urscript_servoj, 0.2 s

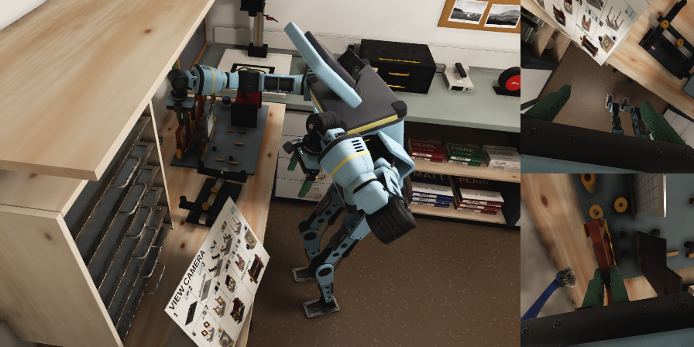R joints 100 28 -63 45 68 -102 123, 643 -344 165, 0 0 -100, -94 34 0, 11. L joints 144 68 -83 132 115 -104 67, 318 289 352, 26 0 -97, 0 -100 0, 110. Torso joints 478. Base. Camera 633 1107 1175, -17 -71 -68, -98 21 3
servoj([1.7483, 0.4857, -1.0943, 0.7781, 1.1876, -1.7887, 2.1385]) # right
rq_move(229) # right
servoj([2.5049, 1.1945, -1.4441, 2.3058, 2.0090, -1.8221, 1.1759]) # left
rq_move(0) # left
set_torso([0.478])
set_base([0.000, 0.000, 0.0000])

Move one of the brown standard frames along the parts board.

servoj([1.8066, 0.4693, -1.0826, 0.7460, 1.1825, -1.8403, 2.1235]) # right
rq_move(254) # right
servoj([2.5041, 1.1958, -1.4446, 2.3066, 2.0085, -1.8215, 1.1753]) # left
